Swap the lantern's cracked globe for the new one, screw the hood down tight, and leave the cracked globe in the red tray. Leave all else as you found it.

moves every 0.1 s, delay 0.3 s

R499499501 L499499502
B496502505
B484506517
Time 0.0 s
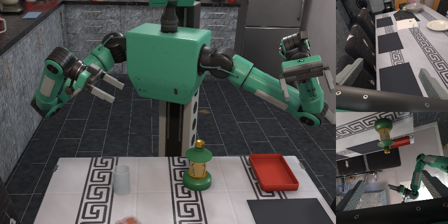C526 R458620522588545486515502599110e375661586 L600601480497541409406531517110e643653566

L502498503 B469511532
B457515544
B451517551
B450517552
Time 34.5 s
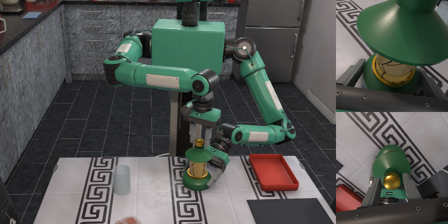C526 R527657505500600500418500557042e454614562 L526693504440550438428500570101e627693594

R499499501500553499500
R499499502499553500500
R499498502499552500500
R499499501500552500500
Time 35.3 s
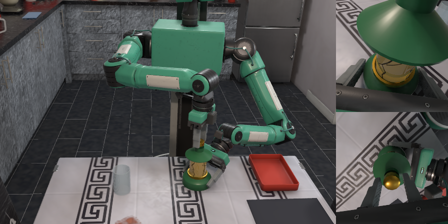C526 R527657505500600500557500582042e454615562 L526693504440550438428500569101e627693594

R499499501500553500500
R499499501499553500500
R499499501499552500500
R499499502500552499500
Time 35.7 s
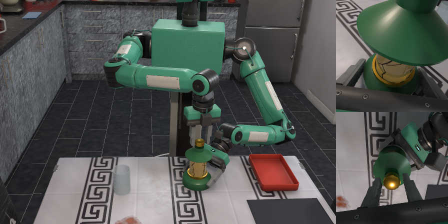C526 R527656505500600500599500517042e455616562 L526693504440550438428500569101e627693594

R500499502500553499500e501507500
R499499501500552500500
R499499501500552500500
R499499501499551500500
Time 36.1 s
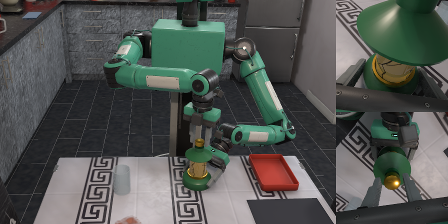C526 R527657505500600500582500442042e454616562 L526693504440550438428500569101e627693594

R499499501499535500500
R499499501500514500500
hold
hold
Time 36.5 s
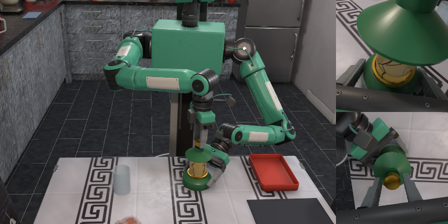C526 R527657505500600500520499402042e455618562 L526693504440550438428500570101e627693594

R500499502500500500460
R500499501500500500460
R499499501500500500462
hold
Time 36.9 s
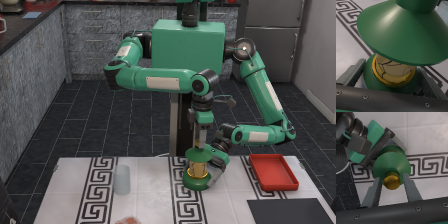C526 R527657505500600500515500401042e455618562 L526693504440550438428500569101e627693594

R499499502500491500500
R499499502500471500500
R499499501500455500500
R499499501500449500500
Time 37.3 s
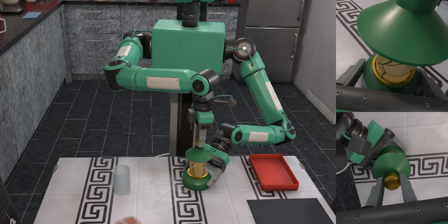C526 R527657505500600500516500401030e455618562 L526693504440550438428500569101e627693594

R499499501500447500500
R499499501500447500500
R499499501500448500500
R499499501500448500500
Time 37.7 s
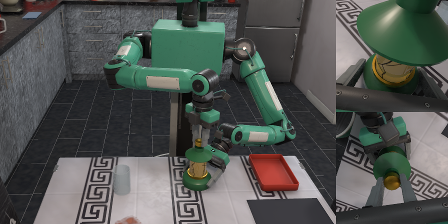C526 R527657505500600500573500432030e455617562 L526693504440550438428500569101e627693594

R499499501500447501500
R499499501500447501500
R499499501500448501500
R499499501500448501500e503503500
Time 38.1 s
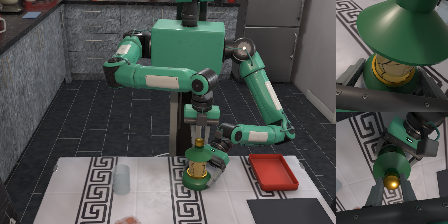C526 R527657505500600500600500503030e454616562 L526693504440550438428500569101e627693594

R499499501500447501500
R499499501500447501500
R500499501500447500500
R500499501500448500500
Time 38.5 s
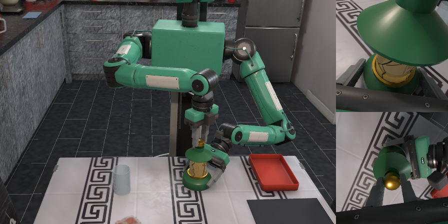C526 R527656505500600500568500573030e454616562 L526693504440550438428500569101e627693594

R500499502500447500500
R500499502500447500500
R500499502500447500500
R500499502500448500500
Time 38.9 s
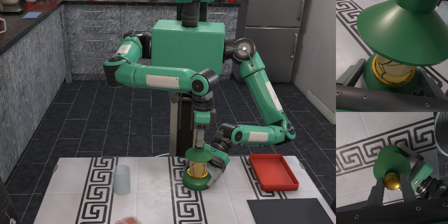C526 R527656505500600500496500600030e454615562 L526693504440550438428500569101e627693594

R499499502500448500500
R499499502500447500500
R499499502500447500500
R500499502500447501500
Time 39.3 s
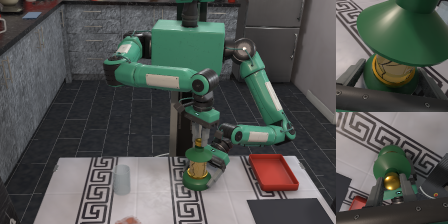C526 R527656505500600500427500568030e454614562 L526693504440550438428500569101e627694594

R500499502501447501500
R499499502501448500500
R499498502500456500500
R499496502500476500500
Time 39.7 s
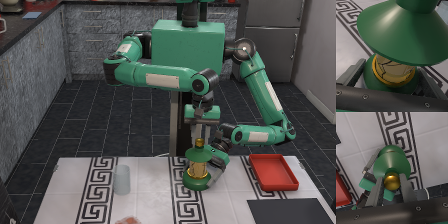C526 R527656505500600499400500495030e454613562 L526693504440550438428500569101e627693594

R499494502500493500500
hold
hold
hold
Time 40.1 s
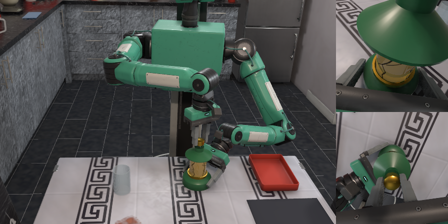C526 R527656505500600500415500447030e454613562 L526693504440550438428500570101e627693594

R499489502 L499499501500500500510
R498479502 L500498502
R494472502 L505494507
R486473502498502500500 L511489514
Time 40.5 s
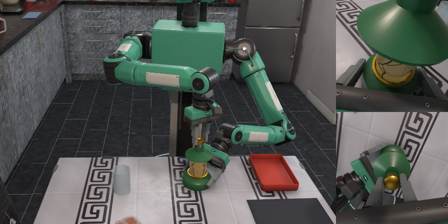C526 R527655505500600499415500447030e454612562 L526693504440550438428500570101e627693594

R471478502495504500500 L518481521
R457486503492505500500 L522474526500500499500
R449490503491505500500e449501509 L520467526503499497500
R448492503492505500500e450503512 L514460522506497495500
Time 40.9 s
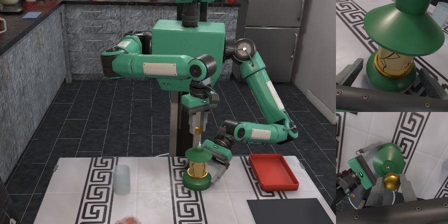C526 R523644505500600497414498449030e452607562 L529690507440550438428500570110e630693595

R448494503492506500500e454503513 L507455515508496493500
R448495504492506501500 L502453509510496492500
R448496504491506501500 L497453505511495491500
R448498503490506500500 L494455500512494491500
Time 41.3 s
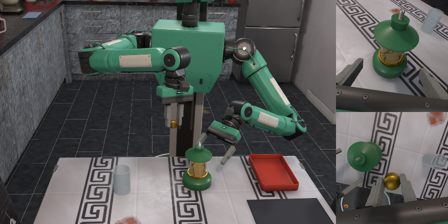C526 R502640507499599484410492456030e431606567 L537676517444556439426500567110e638687596

R447498504491506500500 L489462490512494491500
R448499504491506500500 L485471482511495491500
R448499503491506500500 L485483482509496492500
R449499503491506501500 L489493486506497495500e483479479
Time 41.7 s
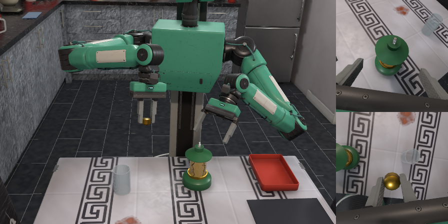C526 R480639508496596471407486466030e410607576 L536656517457572446421499561110e630676576

R449498504491506501500 L495498492e494486490
R449498504491506501500
R449498504491506500500 L500499501
R449499504491505500500
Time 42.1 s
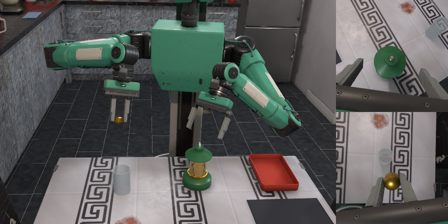C526 R457639510492591458405481477030e393609589 L530651510468582453418500557110e617664562

R450499504491505500500
R454499504491506501500
R464498503493505501500
R476498502495503500500
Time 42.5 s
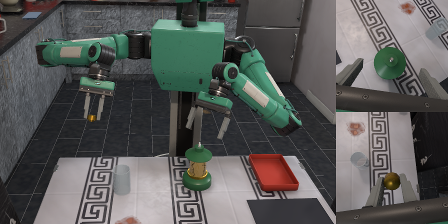C526 R434639512488584447403478488030e380613604 L530651510467582452418500557110e617663561

R489498501
R498499501
hold
hold
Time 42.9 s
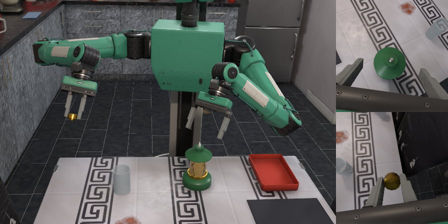C526 R420639513484579441403477496030e372615616 L530651510467582452418500557110e617663561

hold
hold
R502498501 L502499501
hold
R502498501
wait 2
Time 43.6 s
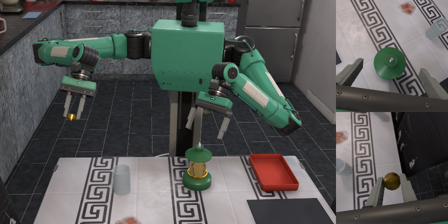C526 R420639513484579441403477496030e372615617 L530651510467582452418500557110e617663561

L498506497500500500460
L495514492500500500460
L494519489500500500467
L493518489
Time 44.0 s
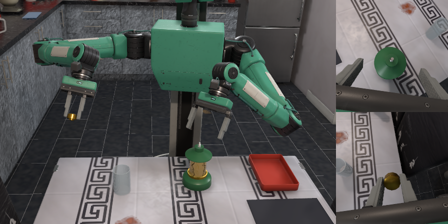C526 R420639513484579441403477496030e372615616 L530651510467582452418500557106e617663561

L494517490
L495513493
L498507496
hold
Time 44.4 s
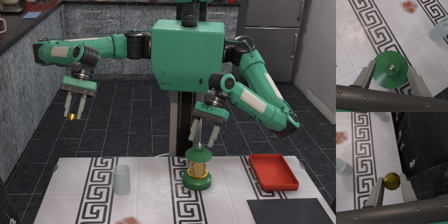C526 R420639513484579441403477496030e372615616 L527659505467582453418500557062e615665562

hold
hold
L501499501500500500462
hold
hold
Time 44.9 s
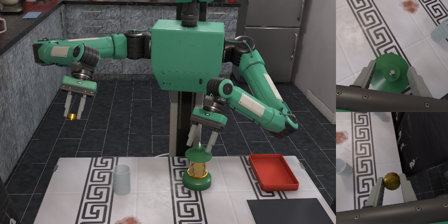C526 R420639513484579441403477496030e372615616 L526662503467582452418500557062e615667563

hold
hold
hold
L501493501
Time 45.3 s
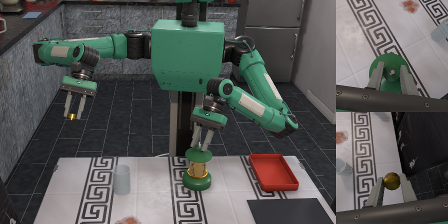C526 R420639513484579441403477496030e372615616 L526662503468582452418500557031e615667563

L501484501500500500490
L501474502
L501467502
L507466501
L518470501500498500500
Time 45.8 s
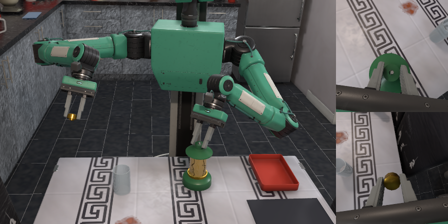C526 R420639513484579441403477496030e372615616 L526658503468582453418500557031e614665562

L532481502500496500500e516494503
L545493503500495500500e528504513
L551506504500494500500
L551514503500493500500
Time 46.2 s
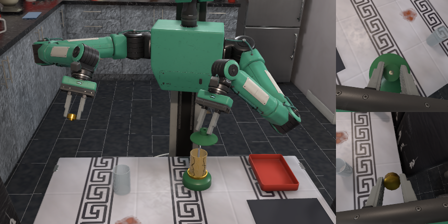C526 R420639513484579441403477496030e372615616 L531645503469582452417500555031e614658558

L543524503500495500500
L532535502500497500500
L520545502
L509549501
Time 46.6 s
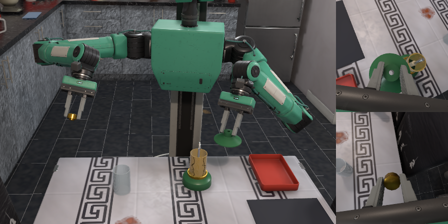C526 R420639513484579441403477496030e372615616 L552649504473582449412500548031e628660565

L502550501
L500550501
L501544501e501520518
L501534501
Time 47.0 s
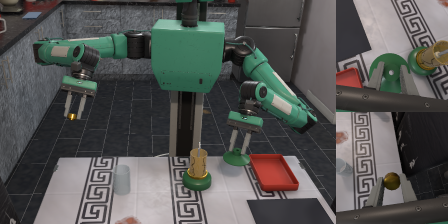C526 R420639513484579441403477496030e372615616 L559668504474582449411500546031e639668577

L500523501
L500516501
L501511501
hold
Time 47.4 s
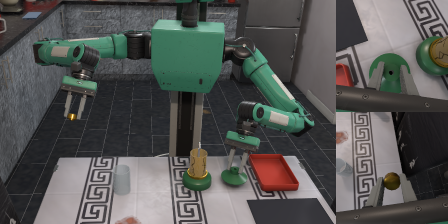C526 R420639513484579441403477496030e372615616 L559686504474582449411500546031e641676585

L500500501
hold
hold
L500499501500500500540
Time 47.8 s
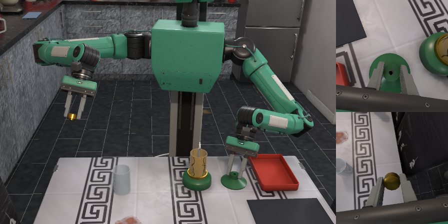C526 R420639513484579441403477496030e372615616 L559690504474582449411500546031e641678587

L500499501500500500540
L501499501500500500540
L501499501500500500521
hold
hold
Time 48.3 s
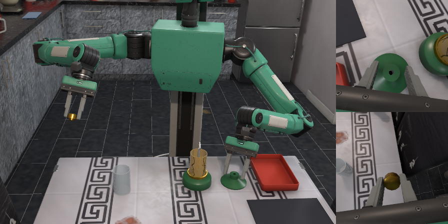C526 R420639513484579441403477496030e372615616 L559690504474582449411500546063e641678587

L501494502
L502486505500501500500
L503476509500502500500
L503465513500503500500
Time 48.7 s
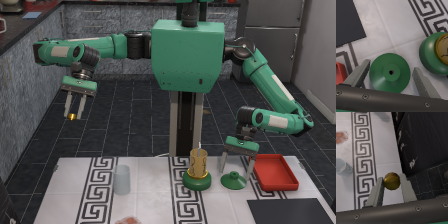C526 R420639513484579441403477496030e372615616 L559690504474582449411500546084e641678587

L496460513500503500500
L485459510500503500500
L473465506501504500500
L463472501500504500500
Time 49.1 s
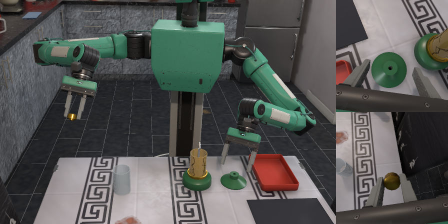C526 R420639513484579441403477496030e372615616 L560681507473582450412500548084e643674585

L457480500500504500500
L456486503500503500500
L464491505500502500500
L474495505500502501500
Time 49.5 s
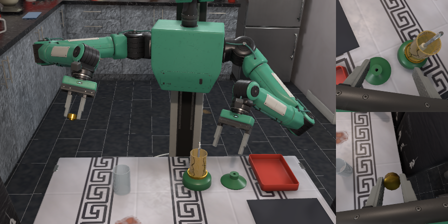C526 R420639513484579441403477496030e372615616 L550666510470582451415500553084e635670575

L485497504
L495499503
hold
hold
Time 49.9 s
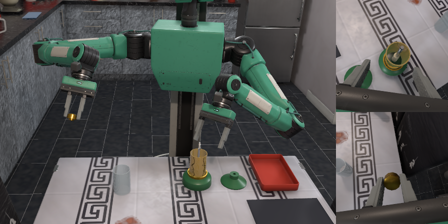C526 R420639513484579441403477496030e372615616 L534662511468582453417500556084e622669567

hold
L498506497
L495513493
L493521489
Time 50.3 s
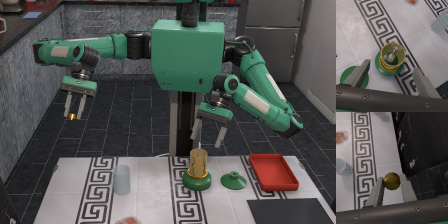C526 R420639513484579441403477496030e372615616 L532662512468582453417500556084e621669566

L492525486
L492524486e491511504
L493521489
L494516492
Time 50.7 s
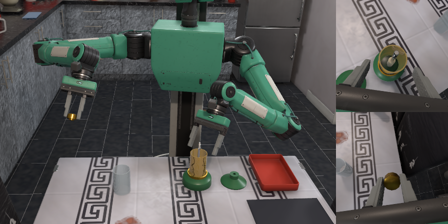C526 R420639513484579441403477496030e372615616 L529669508468582453418500557084e620671567

L496512493
L498506496
hold
hold
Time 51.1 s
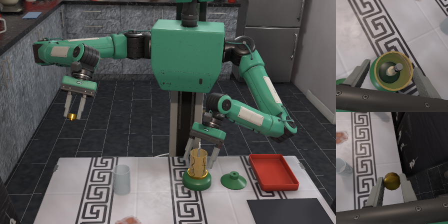C526 R420639513484579441403477496030e372615616 L526678503467582453418500557084e617674569

hold
L501499501500500500470
hold
hold
hold
